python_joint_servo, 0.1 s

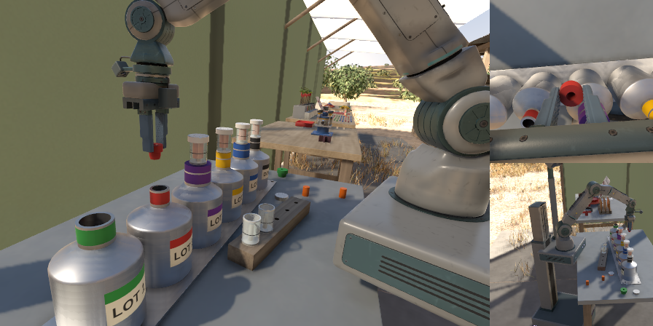R joints -32 36 4 87 -3 57 18, 528 323 216, 1 0 -100, 33 -94 0, 30. Torso joints 518. Base. Camera 49 613 338, 61 -75 -27, -76 -64 6
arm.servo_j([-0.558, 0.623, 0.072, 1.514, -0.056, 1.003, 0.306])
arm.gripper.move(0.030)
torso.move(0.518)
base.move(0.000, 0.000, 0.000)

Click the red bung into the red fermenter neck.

arm.servo_j([-0.646, 0.564, 0.083, 1.596, -0.056, 0.984, 0.407])
arm.gripper.move(0.019)
